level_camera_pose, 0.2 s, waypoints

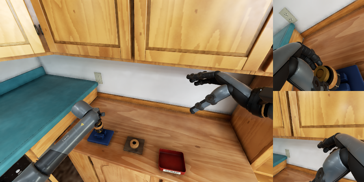R 177 208 304, -65 64 42, 20 -38 90, 96, tips 17 -13 122, 29 106 123, 6 107 125, -18 107 121. L -247 568 509, -1 100 -1, 11 -1 -99, 40, tips 17 -19 124, 26 -74 125, 6 -76 125, -13 -41 58. Base. Camera 722, 0 55 83, 100 0 0
R544552326435564542520462590096t500500500i500500500m500500500r500500500 L438642377499600499511499401040t500500500i500500500m500500500r500500500 B500500500

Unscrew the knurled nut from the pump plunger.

L439642377500600500463500407041m500501500r500501506
